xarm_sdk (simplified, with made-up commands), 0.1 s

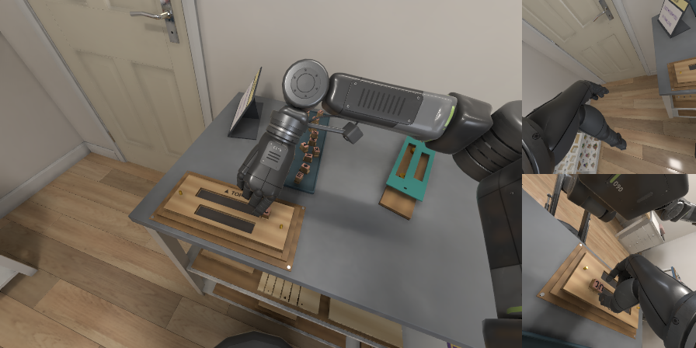R 419 -78 61, 11 17 -98, -85 53 0, 16, tips 15 24 124, 15 68 125, 7 43 67, -10 42 59, -22 40 54. L 385 334 276, 0 0 -100, -100 0 0, 96, tips 15 12 123, 21 -106 124, 4 -106 125, -13 -107 122, -28 -104 102. Base. Head -12 35. Camera 198 -17 406, 64 -17 -75, -20 -98 5
right.set_servo_cartesian([419.1, -78.5, 60.8, 180.0, 11.5, -122.1])
right.set_gripper_position(145)
right.move_thumb(15.3, 24.1, 124.0)
right.move_index(15.5, 67.8, 125.5)
right.move_middle(6.9, 43.0, 66.5)
right.move_ring(-10.4, 42.0, 58.7)
right.move_little(-21.6, 39.8, 54.0)
left.set_servo_cartesian([385.1, 334.0, 276.1, 179.9, -0.1, -89.9])
left.set_gripper_position(850)
left.move_thumb(15.0, 12.0, 123.1)
left.move_index(21.1, -105.7, 124.2)
left.move_middle(4.0, -106.2, 125.3)
left.move_ring(-12.6, -106.9, 121.5)
left.move_little(-28.1, -104.4, 102.2)
base.move(0.0, 0.0, 0.0)
head.move(-11.7, 35.1)

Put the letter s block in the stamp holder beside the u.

right.set_servo_cartesian([438.6, -88.0, 73.8, 180.0, 10.3, -132.1])
right.set_gripper_position(134)
right.move_thumb(15.4, 25.3, 124.0)
right.move_middle(5.9, 43.0, 72.5)
right.move_ring(-10.4, 42.0, 62.7)
right.move_little(-22.1, 40.0, 56.3)
left.set_servo_cartesian([385.4, 334.0, 276.0, 179.9, -0.1, -90.0])
base.move(-0.2, -0.1, 0.0)
head.move(-11.6, 35.0)
